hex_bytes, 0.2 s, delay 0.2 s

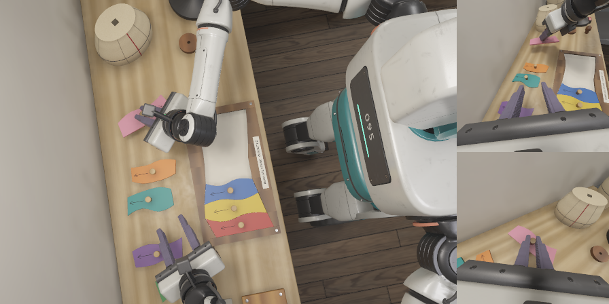R -222 959 243, -60 74 32, 48 1 88, 14. L -135 914 -37, -37 72 58, 84 -1 55, 46. Base. Camera 1039, -1 99 15, 100 1 0

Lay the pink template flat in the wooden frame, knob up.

7B48157BE93C8016A6FFD800800800800800800A36800800800
